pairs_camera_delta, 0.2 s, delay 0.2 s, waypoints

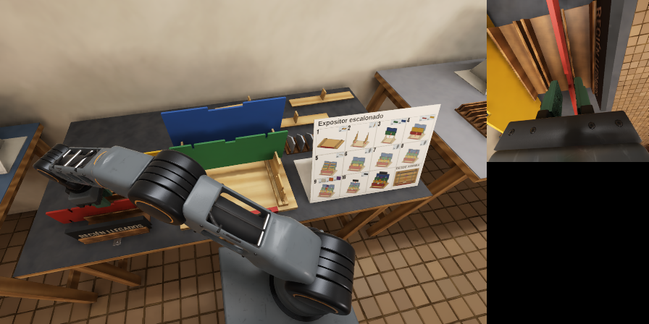R -423 112 660, 0 57 82, 19 80 -56, 24. Base. Camera 720, 0 -58 -81

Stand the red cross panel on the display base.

position x=+1 y=+5 z=+7 rotation rx=-0.2 ry=-0.3 rz=+0.2 | base forward=+0 left=+0 turn_left=-0.1
